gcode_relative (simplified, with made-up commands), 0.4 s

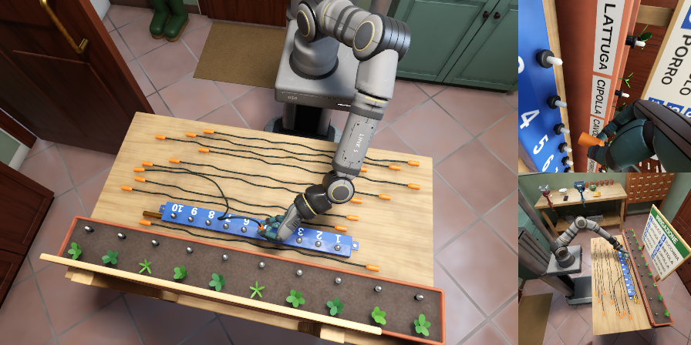R 591 -52 92, -5 -82 -58, 99 -12 7, 3, tips 14 29 104, 13 51 106, 6 38 52. Base. Camera 795 17 892, -40 -12 -91, -20 98 -4

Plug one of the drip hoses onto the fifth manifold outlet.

G91 G1 X-0.2 Y0.5 Z-6.2 A-2.3 B-6.1 C0.7 S0.0
